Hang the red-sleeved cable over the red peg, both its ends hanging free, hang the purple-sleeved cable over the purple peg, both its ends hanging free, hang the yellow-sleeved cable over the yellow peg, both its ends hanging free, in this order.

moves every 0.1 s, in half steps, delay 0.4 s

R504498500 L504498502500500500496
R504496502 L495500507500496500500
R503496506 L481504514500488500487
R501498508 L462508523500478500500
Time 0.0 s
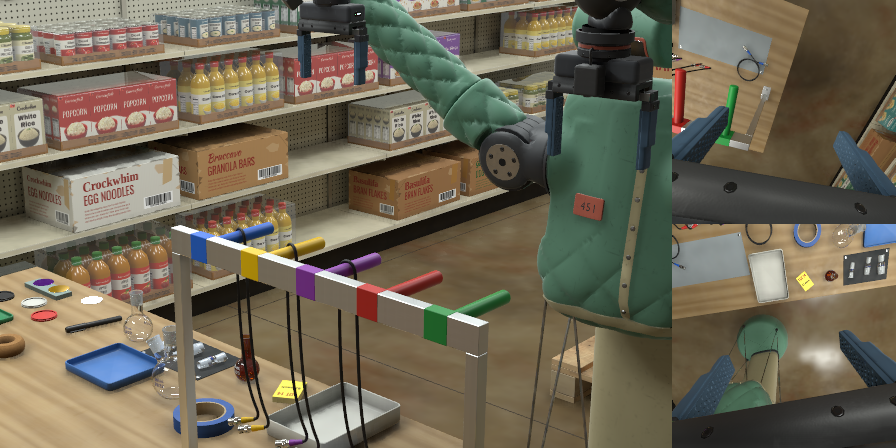C517 R500583734500600500423500564110e503548859 L582585592500600500577500436110e704550620

R499498512 L447512533500470500491e440484507
R497498514 L437516538500464500500e433480512
R497496516 L433516540500462500491e427480514
R500496518 L435514540500464502500e427484514
R502496518 L435516540500464502491e425486515
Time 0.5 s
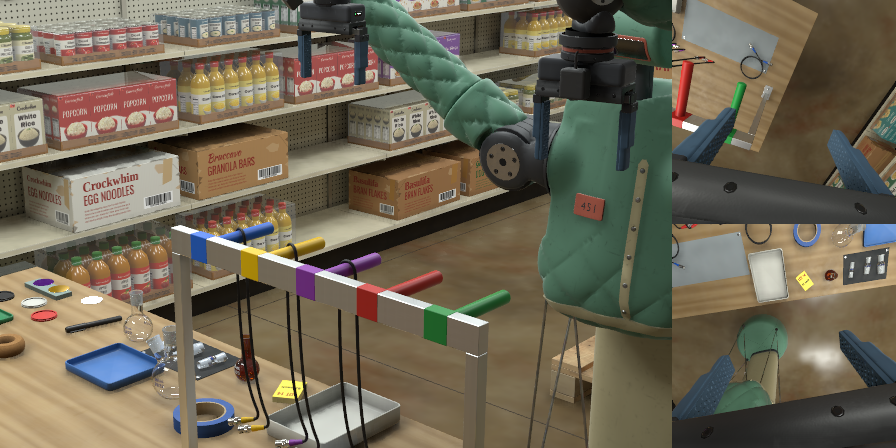C517 R500583735500600500423500564110e503549860 L574587596500600500585500448088e698548621

R501498516 L439516538500464502500e425488515
R501496514 L437516538500462500491e423490517
R499496516 L437516538500464500500
R500496518 L435518538500464500491e422512503
R500498518 L437516538498464502500e424520499
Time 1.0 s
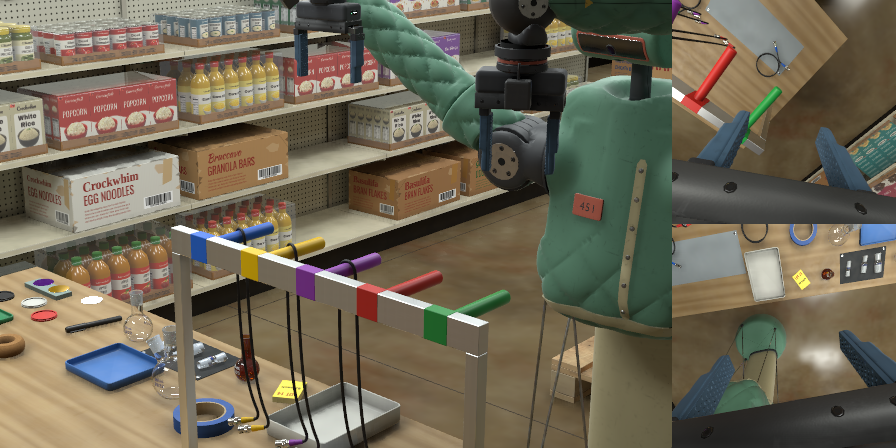C517 R498583740500600500423500564110e503552864 L554592607500600500599500483062e682542626

R501496514 L439516538500464502493e424512509
R501496516 L437518538500462502500e420502521
R502496518 L439518538500464500500e419506519
R500498518 L439520540500464500500e420526505
R499496516 L437522538500464502500e420530505
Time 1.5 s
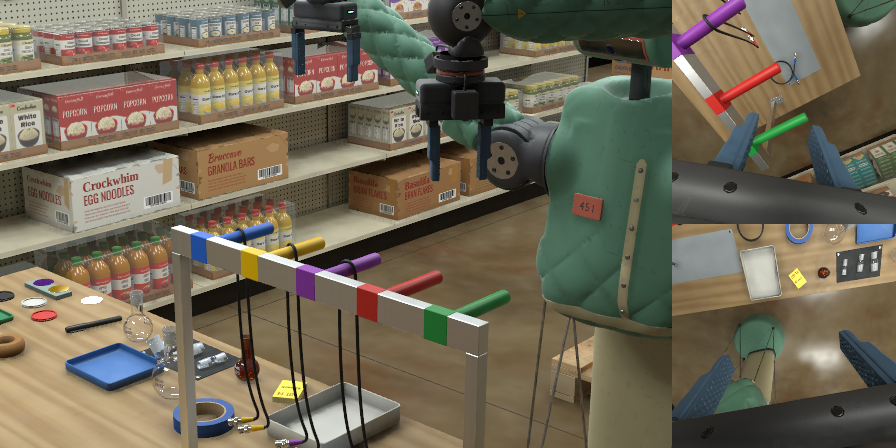C517 R497583744500600500423500564110e502556867 L536597617500600500599500517045e665542629

R499496514 L439526534500464502500e421520517
R499496516 L439526536500462502500e418512527
R499498516 L441530537500462500500e418514527
R501496514 L443530537498464500500e421534511
R503496510 L451530532498468500500e430542502
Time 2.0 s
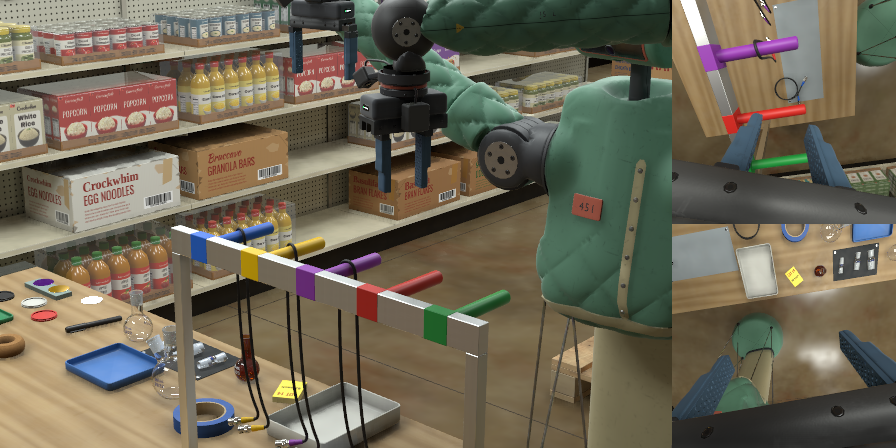C517 R495583748500600500423500564110e502559870 L518604626500600501587500549045e647544633

R503496506 L466526521500476502500e444534505
L481514512500486502500
R506496501
hold
hold
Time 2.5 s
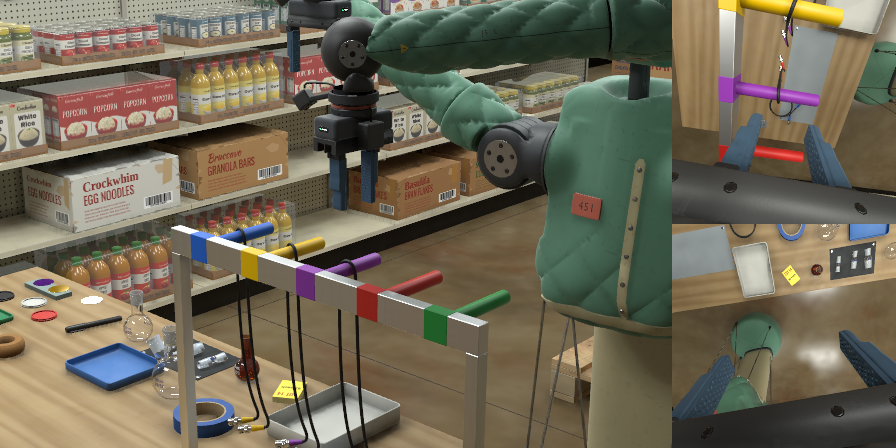C517 R494583751500600500423500564110e502561873 L505612634500600500571500571045e633548636

hold
hold
hold
R506494499 L506496499
hold
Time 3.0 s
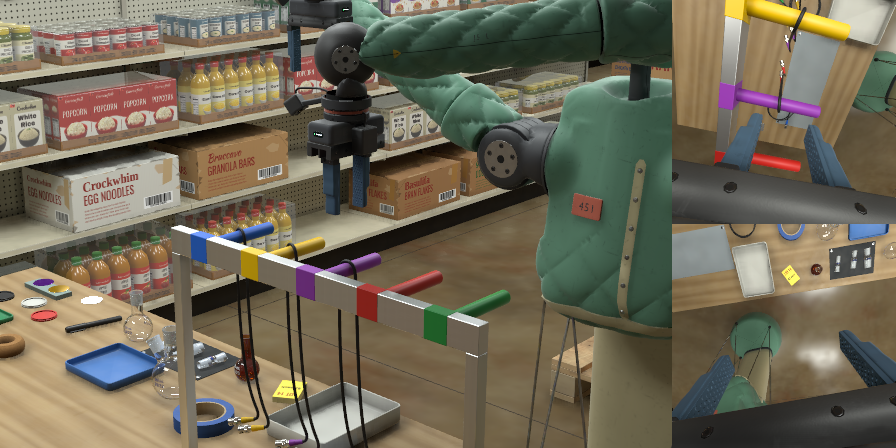C517 R495583751500600500423500564110e502562873 L504612634500600500569500572045e632548637

hold
hold
hold
L504520498500500500491
L503542494500500500483
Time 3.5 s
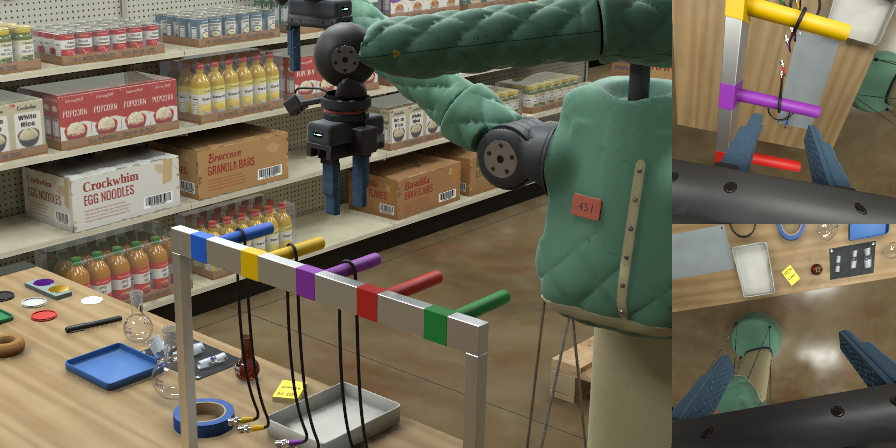C517 R495583751500600500423500564110e502561873 L504612634500600500569500572045e632548637

L505552492e479528488
L505548492500500500497e479526490
L506542495e479526490
L504538498e479528492
L504532500e479524494
